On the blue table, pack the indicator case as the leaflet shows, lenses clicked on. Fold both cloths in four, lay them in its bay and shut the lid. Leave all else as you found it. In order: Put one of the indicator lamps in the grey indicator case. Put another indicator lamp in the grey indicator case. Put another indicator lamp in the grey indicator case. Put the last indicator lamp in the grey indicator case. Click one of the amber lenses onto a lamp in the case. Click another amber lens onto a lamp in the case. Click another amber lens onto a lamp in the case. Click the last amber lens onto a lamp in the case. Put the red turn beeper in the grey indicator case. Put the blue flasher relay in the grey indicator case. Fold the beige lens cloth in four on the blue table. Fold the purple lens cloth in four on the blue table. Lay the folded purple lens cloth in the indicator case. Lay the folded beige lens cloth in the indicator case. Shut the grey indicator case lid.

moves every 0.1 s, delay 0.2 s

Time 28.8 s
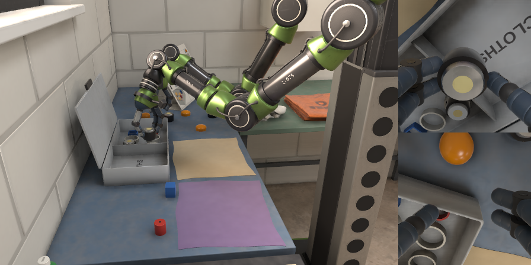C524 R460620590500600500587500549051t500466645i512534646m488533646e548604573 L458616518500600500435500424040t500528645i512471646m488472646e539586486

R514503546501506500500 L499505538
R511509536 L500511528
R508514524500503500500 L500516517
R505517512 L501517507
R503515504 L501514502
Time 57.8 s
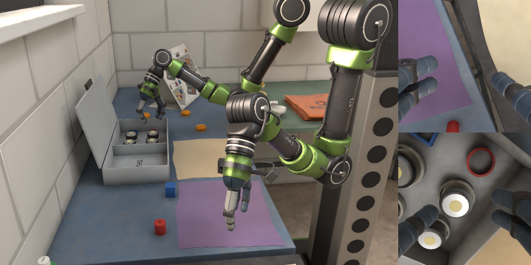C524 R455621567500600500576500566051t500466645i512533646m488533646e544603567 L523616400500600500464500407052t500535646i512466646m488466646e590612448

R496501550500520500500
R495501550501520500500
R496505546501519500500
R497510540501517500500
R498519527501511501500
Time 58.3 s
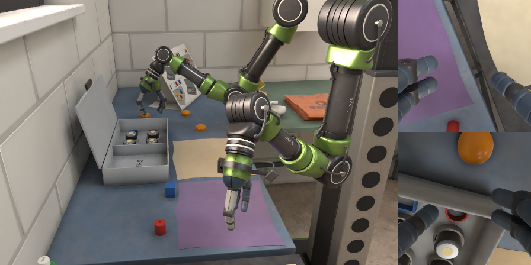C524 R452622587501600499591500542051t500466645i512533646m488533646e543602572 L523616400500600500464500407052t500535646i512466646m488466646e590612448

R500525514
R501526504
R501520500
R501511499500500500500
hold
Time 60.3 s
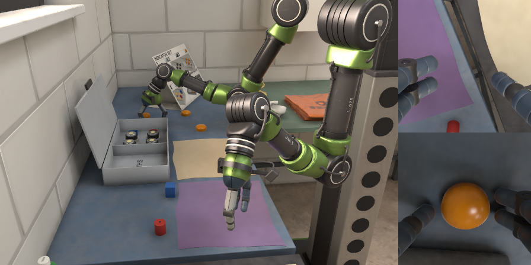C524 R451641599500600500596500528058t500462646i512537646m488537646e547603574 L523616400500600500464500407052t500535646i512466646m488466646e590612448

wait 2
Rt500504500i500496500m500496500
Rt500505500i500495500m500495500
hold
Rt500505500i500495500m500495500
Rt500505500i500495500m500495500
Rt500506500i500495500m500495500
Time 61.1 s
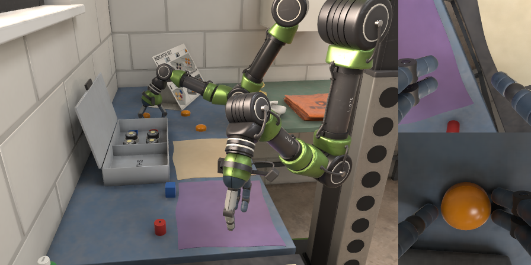C524 R451642598500600500596500528051t500466646i512533646m488533646e547604574 L523616400500600500464500407052t500535646i512466646m488466646e590612448

Rt500506500i500495500m500495500
Rt500501500i500501500m500495500
Rt500508498i500494499m500495499
Rt500517495i500488497m500489497
Rt500523492i500482495m500484495
Rm500484495
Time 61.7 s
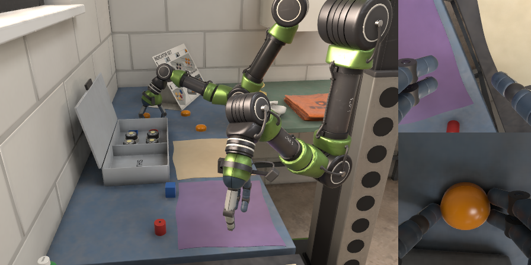C524 R451641598500600500596500528042t500469646i512530647m488528647e547604574 L523616400500600500464500407052t500535646i512466646m488466646e590612448

Rt500522493i500482495m500483495
Rt500521493i500481495m500482495
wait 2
R501490500
R501479500
R500463500
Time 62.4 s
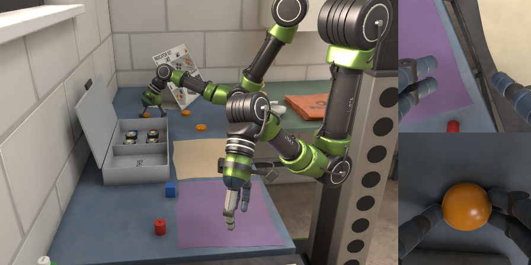C524 R451642598500600500596500528039t500472645i512529646m488528646e547604574 L523616400500600500464500407052t500535646i512466646m488466646e590612448

R501453499
R499452493500499500500
R497459484500497500500
R493474470500494499500
R490487457500492499500
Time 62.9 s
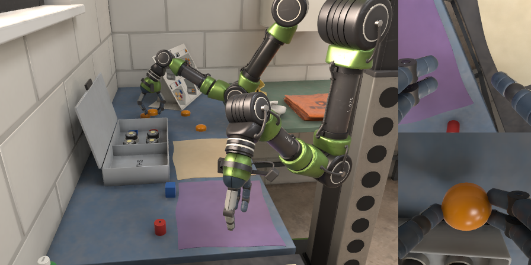C524 R451625597499600500596501528039t500472645i512529646m488528646e544602575 L523616400500600500464500407052t500535646i512466646m488466646e590612448

R488496448500490500500
R488499445500490500500
R488499445500490500500
R488499446500490500500
R487499446499490500500
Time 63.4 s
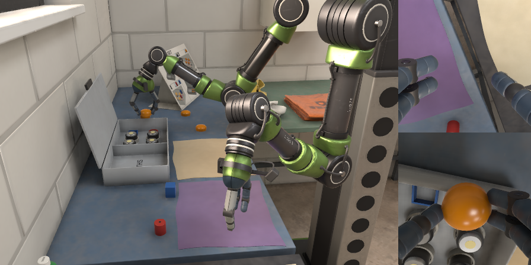C524 R446620577500600501591500541039t500472645i512529646m488528646e539600570 L523616400500600500464500407052t500535646i512466646m488466646e590612448

R487499445499490500500
R488499445499490501500
R488500446500490501500
R488501448500490501500
R489504451500490500500
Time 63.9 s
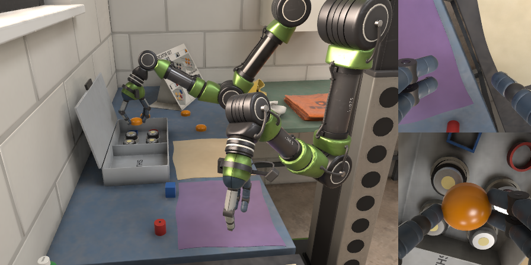C524 R439620551500600500583500555039t500472645i512529646m488528646e534597560 L523616400500600500464500407052t500535646i512466646m488466646e591612448

R493513465499493500500
R496521479
R499523492
R500519498
R501512500
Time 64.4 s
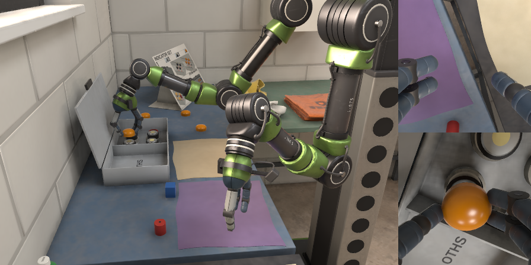C524 R436626536500600500578500563039t500472645i512529646m488528646e531596555 L523616400500600500464500407052t500535646i512466646m488466646e591612448

hold
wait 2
R501499501
R501500501
R501501501
R501502501
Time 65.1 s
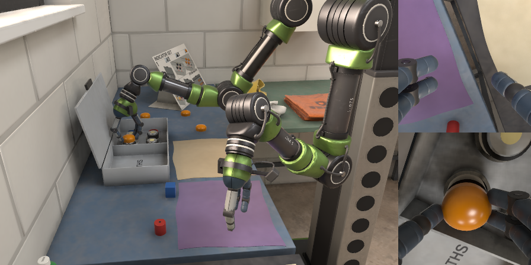C524 R436630536500600500578500563039t500472645i512529646m488528646e533597555 L523616400500600500464500407052t500535646i512466646m488466646e591612448

R501503501
R501503500
R501503500
R501503500
R501503500
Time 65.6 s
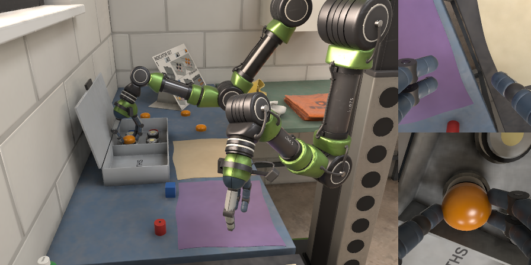C524 R436631536500600500578500563039t500472645i512529646m488528646e533597555 L523616400500600500464500407052t500535646i512466646m488466646e591612448

R501503500
R501503500
R501504501t500520494
R501505501
hold
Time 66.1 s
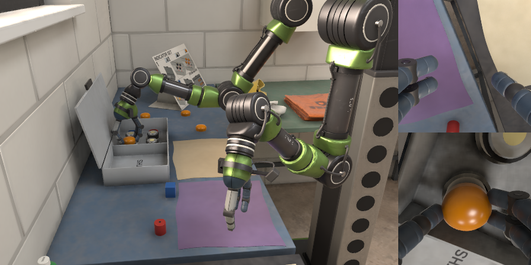C524 R436632536500600500578500563039t500472645i512529646m488528646e533597555 L523616400500600500464500407052t500535646i512466646m488466646e591612448

R500500500
hold
R501500500
hold
hold
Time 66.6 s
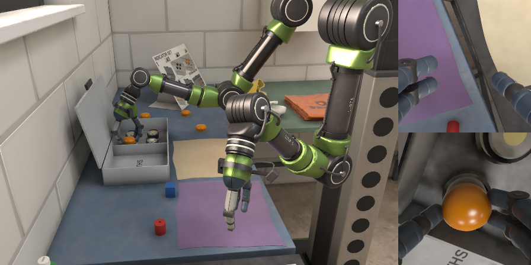C524 R436632536500600500578500563039t500472645i512529646m488528646e533597555 L523616400500600500464500407052t500535646i512466646m488466646e590612448

hold
Rt500522493i500480494m500480494
R501503501t500527490i500475492m500476492
R501505501t500528490
R501507501
R501508501
hold
R501509501
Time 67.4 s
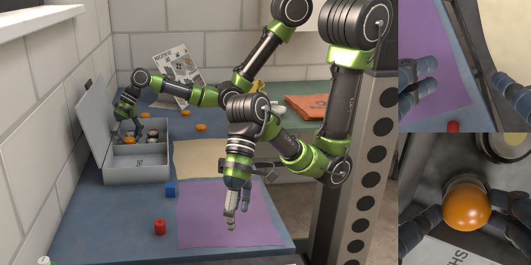C524 R436633536500600500578500563039t500472645i512529646m488528646e533597555 L523616400500600500464500407052t500535646i512466646m488466646e591612448

hold
hold
R501509501t500529488i500476493m500477493
hold
R501509501
hold
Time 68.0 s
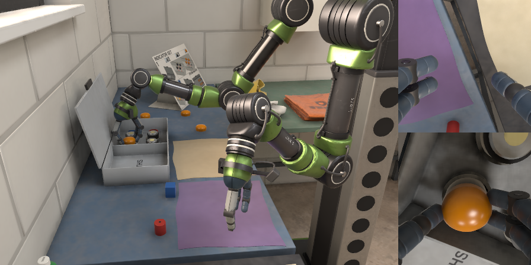C524 R435633536500600500578500563039t500473644i512529646m488528646e533597555 L523616400500600500464500407052t500535646i512466646m488466646e590612448

hold
R502507501
R502505501
R502503501
R501501501
R501500501
R501499501
R502498501
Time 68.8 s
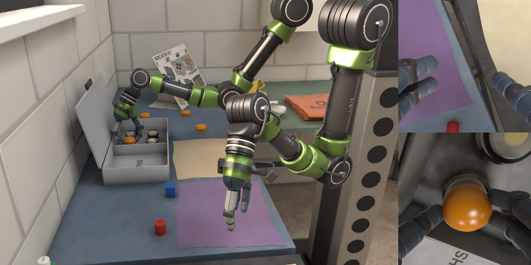C524 R435633536500600500578500563039t500473644i512529646m488528646e533597555 L523616400500600500464500407052t500535646i512466646m488466646e590612448

R501497500
hold
hold
hold
hold
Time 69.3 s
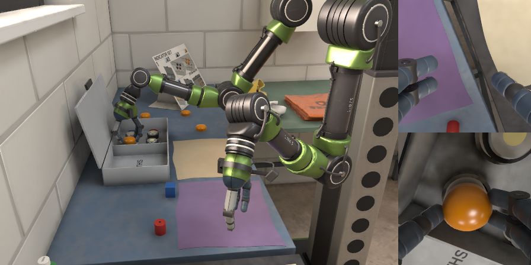C524 R436633536500600500578500563039t500473644i512529646m488528646e533597555 L523616400500600500464500407052t500535646i512466646m488466646e590612448

hold
R501498501
R501497501
R501496500
R501495500
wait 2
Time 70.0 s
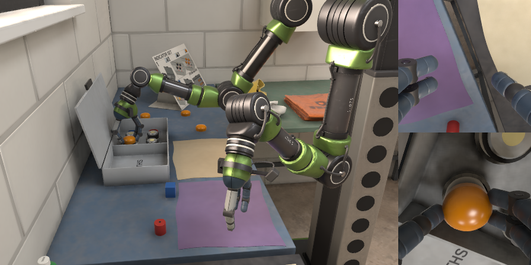C524 R436632536500600500578500563039t500473644i512529646m488528646e533597555 L523616400500600500464500407052t500535646i512466646m488466646e591612448

hold
R501501500
R501502500
R501504500
R501503501
R501502501
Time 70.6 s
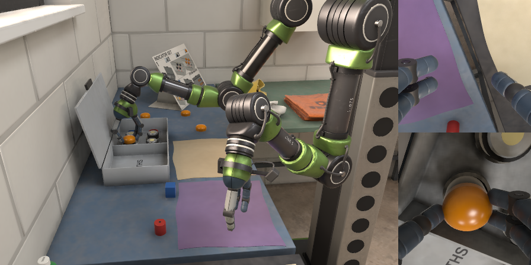C524 R436632536500600500578500563039t500473644i512529646m488528646e533597555 L523616400500600500464500407052t500535646i512466646m488466646e591612448

hold
R501500500
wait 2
Rt500515496i500487497m500487497
Rt500501500i500499500m500499500
Rt500499500i500501500m500501500
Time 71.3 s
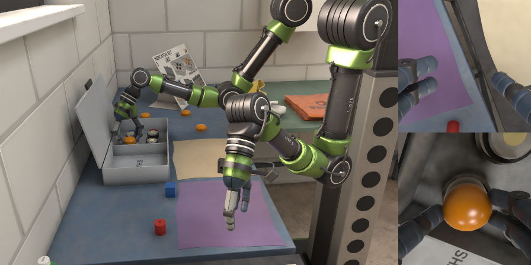C524 R436633536500600500578500563039t500473644i512529646m488528646e533597555 L523616400500600500464500407052t500535646i512466646m488466646e591612448

Rt500498500i500503500m500503500
Rt500497500i500504500m500504500
Rt500497500
Ri500502500
Rt500498500
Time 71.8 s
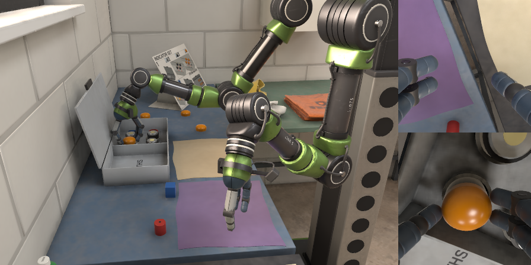C524 R436633536500600500578500563047t500468645i512534647m488533646e533597555 L523616400500600500464500407052t500535646i512466646m488466646e591612448

Rt500498500m500501500
Rt500498500m500501500
Rt500498501
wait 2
R501490500
R501479501
R501468506
R501465513500501500500
